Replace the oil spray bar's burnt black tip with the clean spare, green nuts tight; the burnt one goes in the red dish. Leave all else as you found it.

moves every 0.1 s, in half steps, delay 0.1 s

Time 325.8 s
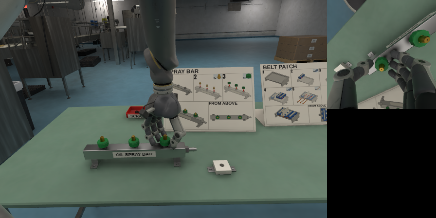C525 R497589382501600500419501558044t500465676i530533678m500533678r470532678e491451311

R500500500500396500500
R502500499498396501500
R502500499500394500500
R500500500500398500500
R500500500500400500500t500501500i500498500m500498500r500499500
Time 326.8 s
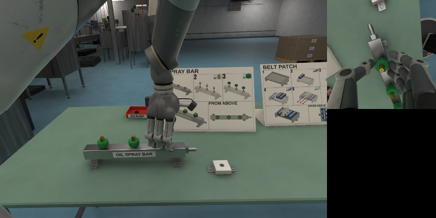C525 R497589382500600500465500406036t500470676i530528678m500529678r470529678e510460304

R498500501500500500500t500511497i500493499m500493499r500493499
R500500500t500513496i500493498m500492498r500493498
Rm500492498
R500500500500526500500t500517494i500494498m500488496r500494498
R500500500500566500500t500519493i500494498m500486496r500494498
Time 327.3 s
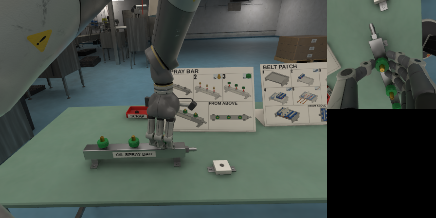C525 R497589382500600500463500407031t500474675i530520676m500528678r470520676e510460304

R500500500500590500500t500520493i500494499m500484496r500494499
R499498498500594500500t500518493m500482495
R499498498500596500500t500516494
R497500499502596499500t500514495m500484496r500500501
R497500499502596499500t500511497i500502501m500486497r500502501
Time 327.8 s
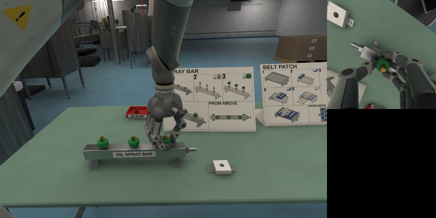C525 R498589382500600500406500467030t500476675i530514675m500530679r470514675e505457306

R497500499500596500500t500509497i500503501m500487497r500503501e477488508
R498500501500596500500t500508498i500503501r500503501
R498500501499596498500t500507498i500503501m500488498r500503501
R499500503499596498500t500506499i500503501m500489498
R499500503502594499500t500506498m500488497r500502500
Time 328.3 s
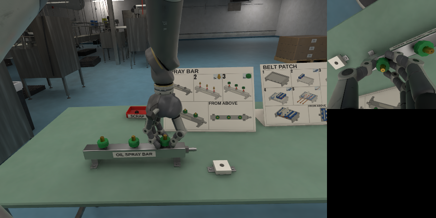C525 R497589381500600499417500555031t500475675i530517676m500529679r470517676e497453309

R499500503502594499500m500489497
R502500504500596500500t500506498i500501500m500491498r500502500
R502500504500596500500i500501500m500489497
R502500504499596498500t500508498
R501500502499600498500t500515495i500497499m500486496r500496499
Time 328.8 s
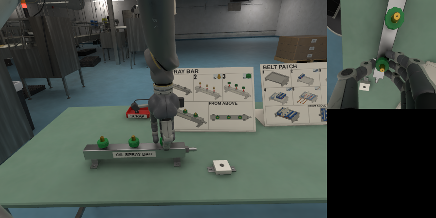C525 R497589381500600499493501600032t500474676i530519677m500528679r470520677e489450312

R502500499502604499500t500521492i500493498m500483495r500493498e472494508
R502500499502606499500m500482495r500493498
R503500501500606500500t500521492i500494498m500480494r500494498
R504500503500608500500m500479494
R504500503499608498500m500478494
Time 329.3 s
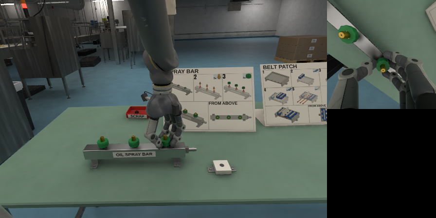C525 R496589381499600500581501559030t500476675i530512675m500529679r470512674e480449315

R504500503499608498500r500499500
R505500502500608500500
R505500502500608500500
R505500502500608500500
R504500500500608500500
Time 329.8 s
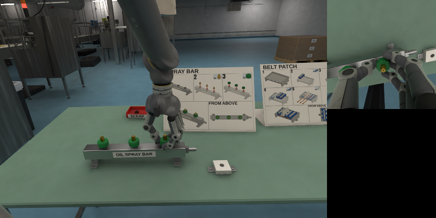C525 R496589382500600500592500460030t500476675i530511674m500530679r470511674e470449319

R506500499500608500500e468504513
R506500499500596500500
R504500498500578500500
R504500498500568500500
R504500498500566500500
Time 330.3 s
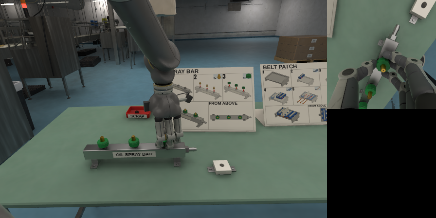C525 R497590383500600500526500403030t500477675i530511674m500530679r470511674e461450323

R504500498500564500500
R504500498502564499500
R503500496502566499500
R501500497500566500500t500518493m500476493
R496502500500548500500t500518493i500499500m500475492r500498499
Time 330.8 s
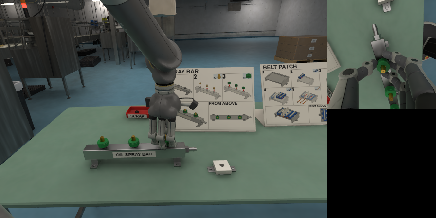C525 R498589382500600500465500406029t500477675i530511674m500530679r470512675e454452326

hold
R497500499
R497500499501502502500
Rt500517494r500500501
Rt500516494i500501500m500478493
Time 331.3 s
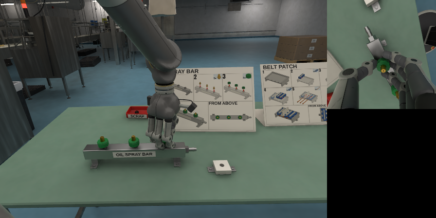C525 R498589382500600500451500413030t500477675i530510674m500530679r470510674e451453327

Rt500508497i500501500m500488497
Rt500500499i500501500m500500501r500500499
Rt500498500i500501500m500501500r500502499
Rt500497500i500503500m500503500r500503500
Rt500497500i500504500m500504499r500505500
Rt500491500i500515502m500507499r500514502
Rt500490500i500516503m500504499r500516503
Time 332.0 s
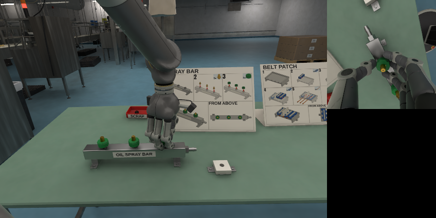C525 R497589382500600500451500413037t500474675i530513674m500534680r470513674e451453326

Rt500493500i500515503m500499499r500515503
Ri500509502m500496499r500509502
Ri500506501r500506501
R500486500t500491501i500512501m500506500r500512501e504492491
R500462500t500490501i500512501m500509500r500512501e500480479
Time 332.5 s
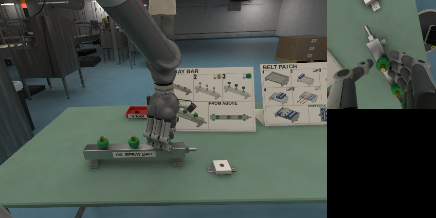C525 R497589382500600500451500413046t500465675i530531678m500534678r470531677e451453326

R502438499504498498500t500491500i500509500e493466465
R497424499509492495500e491452448
R486420503517488493500e486444432
R470424507524484489500i500501500
R452438512526482486500
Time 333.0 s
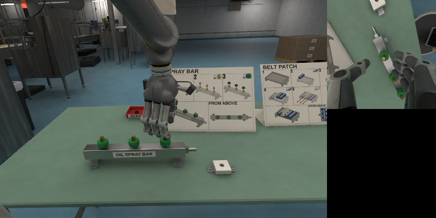C525 R496573383503600508456509411064t500456676i530542678m500543678r470542678e449442314

R435454519528482485500
R428466523528482485500
R425470522526482484500
R430474522524484485500
R438478520520486487500e461490466
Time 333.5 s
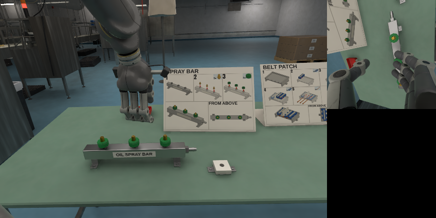C525 R479560389513593535475538411065t500455676i530543678m500543678r470542678e442431295

R451482515516488487500e455496476
R463486511515490490500e461500482
R479492507e476502488
R493496504503498496500e491502496
hold
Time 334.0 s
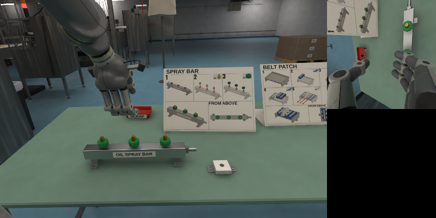C525 R467555393518585550489552415065t500455676i530543678m500543678r470542678e432430288

hold
hold
hold
hold
hold
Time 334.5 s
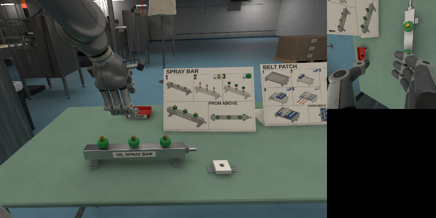C525 R467555393518585550490552415065t500455676i530543678m500543678r470542678e432430288

hold
hold
hold
hold
hold
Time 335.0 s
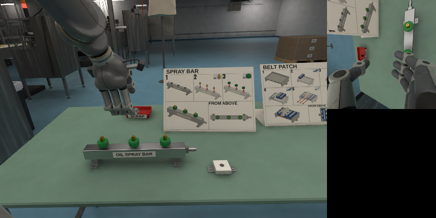C525 R467555393518585550490552415065t500455676i530543678m500543678r470542678e432430288

done
